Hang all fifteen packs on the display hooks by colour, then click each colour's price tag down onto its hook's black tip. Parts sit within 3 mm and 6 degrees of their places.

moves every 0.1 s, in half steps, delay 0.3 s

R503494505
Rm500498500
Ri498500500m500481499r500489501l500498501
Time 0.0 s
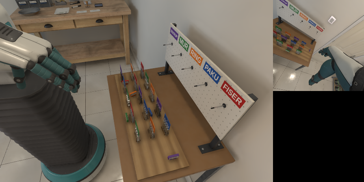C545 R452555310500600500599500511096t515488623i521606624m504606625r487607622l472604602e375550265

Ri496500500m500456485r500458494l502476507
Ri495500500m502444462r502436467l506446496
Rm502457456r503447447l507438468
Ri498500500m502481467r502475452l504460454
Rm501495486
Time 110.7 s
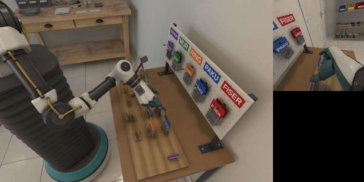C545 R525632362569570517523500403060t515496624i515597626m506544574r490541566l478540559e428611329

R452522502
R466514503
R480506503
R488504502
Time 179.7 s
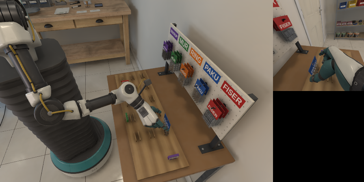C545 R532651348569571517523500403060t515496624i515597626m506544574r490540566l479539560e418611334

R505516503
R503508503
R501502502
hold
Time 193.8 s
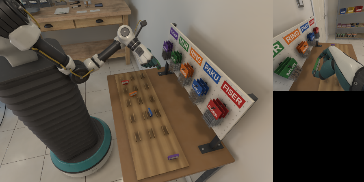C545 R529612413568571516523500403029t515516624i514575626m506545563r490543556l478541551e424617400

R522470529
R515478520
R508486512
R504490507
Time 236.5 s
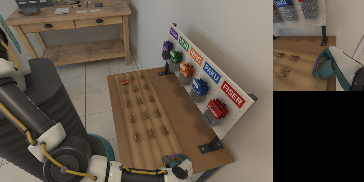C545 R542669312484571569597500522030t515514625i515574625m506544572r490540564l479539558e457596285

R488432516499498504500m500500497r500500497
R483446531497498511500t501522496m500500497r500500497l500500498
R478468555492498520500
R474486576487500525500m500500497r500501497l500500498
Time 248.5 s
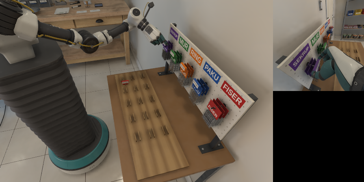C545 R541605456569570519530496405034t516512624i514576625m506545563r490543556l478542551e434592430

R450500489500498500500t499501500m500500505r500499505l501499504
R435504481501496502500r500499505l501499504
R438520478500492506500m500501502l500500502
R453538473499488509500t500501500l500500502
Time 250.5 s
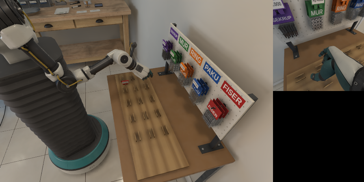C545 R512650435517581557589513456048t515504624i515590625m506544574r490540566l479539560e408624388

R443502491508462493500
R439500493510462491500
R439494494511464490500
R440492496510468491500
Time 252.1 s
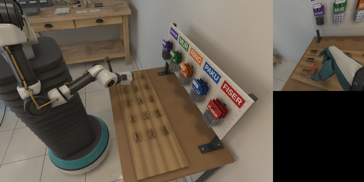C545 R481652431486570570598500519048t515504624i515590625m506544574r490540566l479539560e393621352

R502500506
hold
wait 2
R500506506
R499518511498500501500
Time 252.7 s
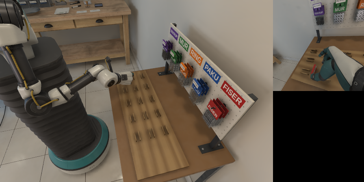C545 R481652431486570570598500519048t515504624i515590625m506544574r490540566l479539560e394621352

R496538520
R494552527
R493554530
R495548529
R497538522
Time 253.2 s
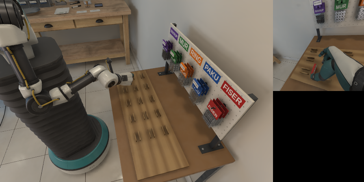C545 R481656433486570570598500520048t515504624i515590625m506544574r490540566l479539560e393623356

R496528514
R498516507497500499500
R497508505
hold
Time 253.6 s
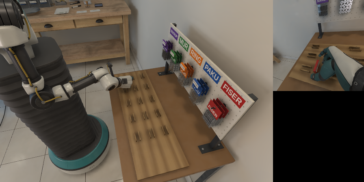C545 R480667438486570570598500520048t515504624i515590625m506544574r490540566l479539560e391625365

hold
hold
R501500502t500512500i500488500
R500502500
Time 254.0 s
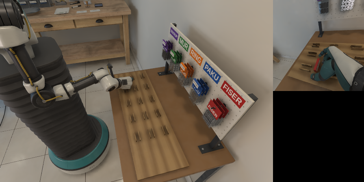C545 R480669439486571569598500520048t515504624i515590625m506544574r490540566l479539560e390625367

Rt500511500i500489500
R498500501t500509500i500489500
Rt500509500i500495500
Rt500501500
Rt501509498i502488498m500500498r500500498l500500498
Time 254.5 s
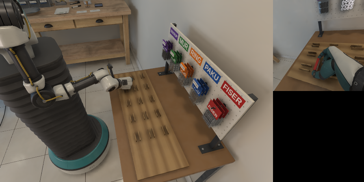C545 R480670439486571569598500520032t515515624i515579625m506544574r490540566l479539560e390625367

R499498503t501517496i503480495m500500497r500500497
R499488503500502500500t501520496i503479495m500500497l501500497
R501474502t501523496i502478495m500500497r500500497
R502450499502502499500m500500497r500500497l501501497
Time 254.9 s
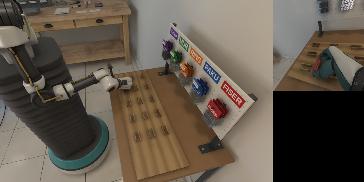C545 R480670439486571569598500520029t515515624i515576626m506544573r490540565l479539559e390625367

R504430494501504502500t502524495m500500497
R516420478501510502500m500500497r500500497l500500498
R529426459500516500500t502523495m500500497r500500497l500500498
R545440439500522500500
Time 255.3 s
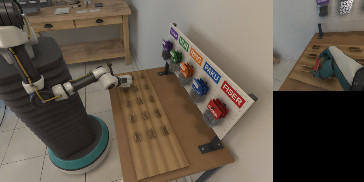C545 R480663439487571570598500518029t515516624i515575625m507544569r490540561l479540555e390625366

R556450425500528500500m500500497r500501497l500501498
R562452419500534500500
R561454417500536500500
R562454419499536498500m500501498r499501499l500501499
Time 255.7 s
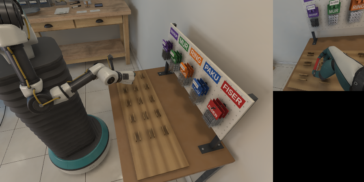C545 R487650429496571571600500506028t515516624i515575625m507544566r491540559l479540553e393623357

R562456419499536498500
R562456419500536500500
R562454419500536500500r500502499
R564454418500538500500
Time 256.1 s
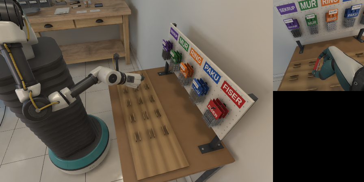C545 R501641412513571570598500482028t515516624i515575625m507544563r490541557l478541552e401615342

R562456419500538500500
R562456419500538500500
R562456419500538500500
R563454421499538498500
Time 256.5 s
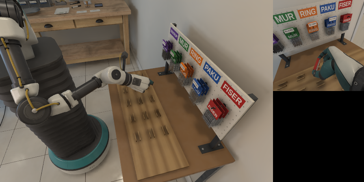C545 R514633395529571564591501458029t515516624i515575625m507545562r490543556l478542551e410604329

R563454421499538498500
R563454421498538501500
R562454419498538501500
R562454419500538500500
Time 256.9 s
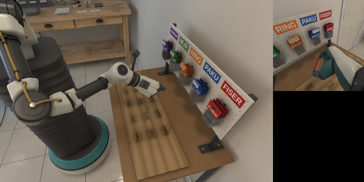C545 R527624378545570555577500436029t515516624i515575625m507545562r490543556l478542551e419592322

R562454419500536500500
R563454421500536500500
R561454423497536499500
R560458426497534499500
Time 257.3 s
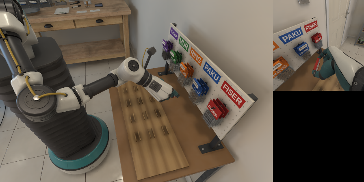C545 R541615361557570542558501419029t515516624i515575625m507545562r490543556l478542551e427585321

R554460434498530501500
R547466443500526500500
R536472455500520500500
R524480469497514499500
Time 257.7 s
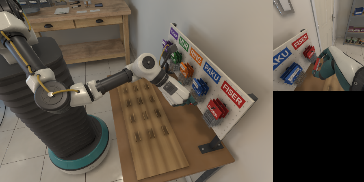C545 R553607344565571527538500407029t515516624i515575625m507545562r490543556l478542551e435588330

R516484478497510499500
R508488487499506498500
R504490492t501522496
R499494498500502500500
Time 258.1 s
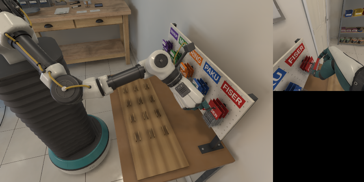C545 R561602335568571518526500403029t515516624i515575625m507545562r490543556l478542551e443589339

hold
hold
hold
hold
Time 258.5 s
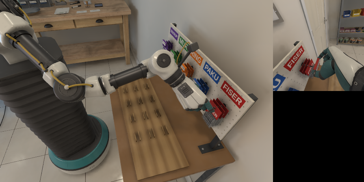C545 R562601333569571517524500403029t515516624i515575625m507545562r490543556l478542551e444588341

R496496501
R494494502
hold
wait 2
R509496503
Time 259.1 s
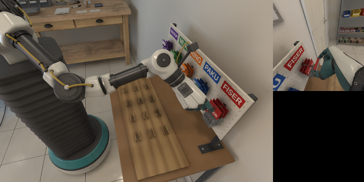C545 R562601334569571517524500403029t515516624i515575625m507545562r490543556l478542551e444588341

R521496506499498498500
R535496510499496498500
R541498510497494499500
R533506510
R515516508
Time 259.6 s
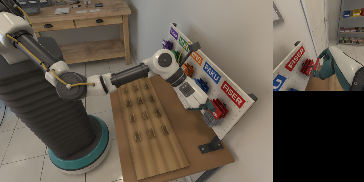C545 R564601334569571517524500403029t515516624i515575625m507545562r490543556l478542551e446588344

R501520504
R496520501
R496514499
R496508499
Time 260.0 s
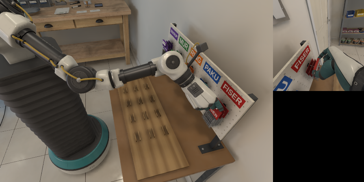C545 R571603336568571518527499404029t515516624i515575625m507545562r490543556l478542551e451588353

hold
R498504501
R498504501
hold
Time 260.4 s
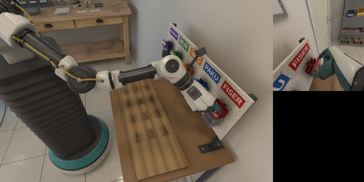C545 R571606336569570518527499404029t516516624i515575625m507545562r490543556l478542551e451589354

Rt499522495i503478495
R496508501t500531492i504470491
R496512501t500533491i504468490
R496520501i504467490
R496528501
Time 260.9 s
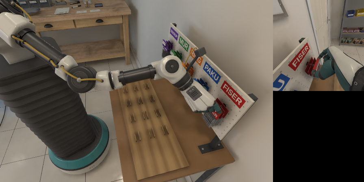C545 R571606335569570518527499404029t516516624i515575625m507545562r490543556l478542551e451589354

R496532501
R498536501
R498536501t500533491i504467489
R499536503
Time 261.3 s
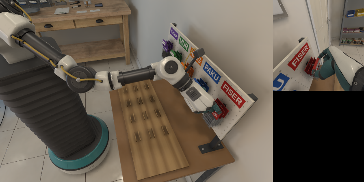C545 R571607335570569518527498404028t518517624i515575625m507545562r490543556l478542551e451589354

R501524502
R501502502
R501488502
R499484503
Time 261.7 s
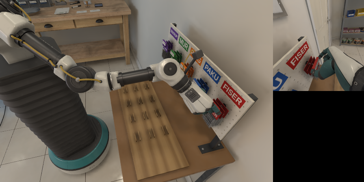C545 R570608335570569518527498404028t521517624i516575625m507545562r490543556l478542551e451589354

R497482503
Rt502533491
hold
hold
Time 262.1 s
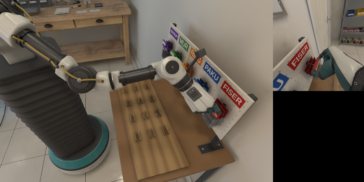C545 R571607335568571519527499404028t517516625i514574625m507545562r490543556l478542551e451589353

R496488501t502517497i503483497
Rt501500500i500499500
Rt500498500i500502500
Rt500496500i500504500
Rt500491500i500510500m500499503r500499502l500499501
R494500500t500479499i501524499m500499507r500496503l500498504
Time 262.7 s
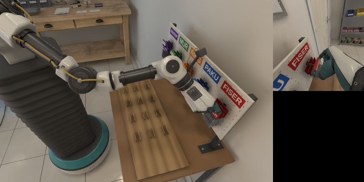C545 R571607335568571518526499404030t516515625i514575625m507545562r490543556l478542551e451589354

R487500498t499483500i501518500m500499509r500499505l500499503
R475498493t499490500m500499507r500499503l501499505
R454498488m500500505r500501505l501499504
R434502484t500501500r500499505l501499504
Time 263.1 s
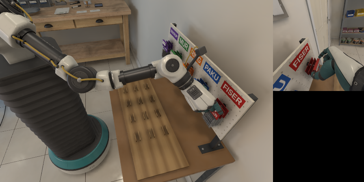C545 R571606336569570518526499404045t516506625i514587626m507544565r490542557l478541552e451589353

R423514483r500499505
R419528482m500500501r500500502l500500502
R421548484r500500501l500500501
R426566484
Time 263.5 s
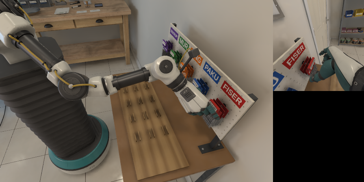C545 R563607333569570518526499403060t515495625i515598625m507543573r490541563l479539558e444590342

R432574486
R439574488
R448562489
R457548491
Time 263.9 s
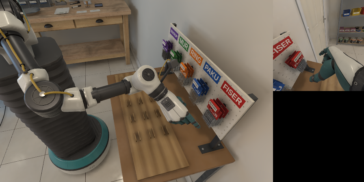C545 R548616330569570518526499404060t515496625i515598625m507543574r490540566l479539560e431583323

R467534494
R476524497
R485514499
R491508499
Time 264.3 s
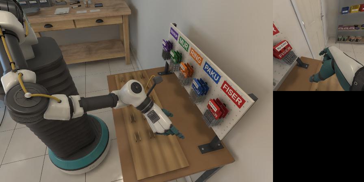C545 R538629327569570518526499404060t515496625i515598625m507543574r490540566l479539560e424579316

hold
hold
hold
hold
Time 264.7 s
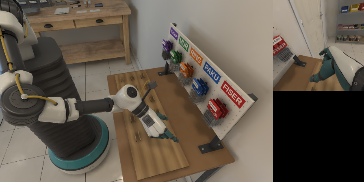C545 R534633326569570518527499404060t515496625i515598625m507543574r490540566l479539560e422579315

hold
R499496503
hold
hold
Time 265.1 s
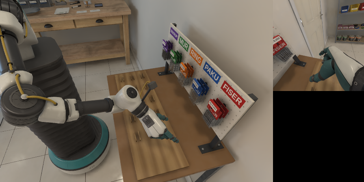C545 R534633326569570518526499404060t515496625i515598625m507543574r490540566l479539560e422579315

hold
hold
hold
hold
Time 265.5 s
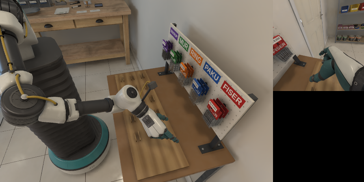C545 R534633326569570518526499404060t515496625i515598625m507543574r490540566l479539560e422579315

hold
hold
hold
R499496503
done
